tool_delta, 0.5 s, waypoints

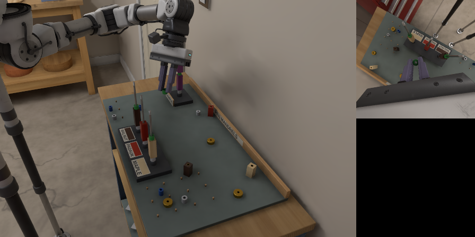R -38 449 782, -19 90 -39, -90 0 44, 14. Base. Camera 685, 0 58 81, 100 0 0

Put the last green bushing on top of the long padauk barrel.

R552550504489501522486 B500500500
